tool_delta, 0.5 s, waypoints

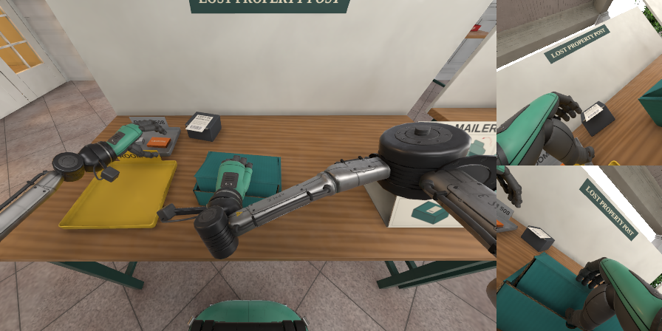R -44 382 300, 6 85 52, 8 -53 85, 50, tips 15 14 124, 21 79 125, 4 80 126, -13 80 122, -27 82 109. L -298 369 442, 35 74 58, -32 67 -67, 62, tips 15 -8 124, 21 -85 125, 4 -85 125, -13 -85 122, -27 -88 109. Base. Head 0 39. Camera 1278, 0 73 68, 100 0 0

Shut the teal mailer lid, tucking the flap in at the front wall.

R500500501500500500485t499504500i500498500m499498499r500500500l500500500 L492441570534478490499t500500500i500500500m500500500r500500500l500500500 B500500500
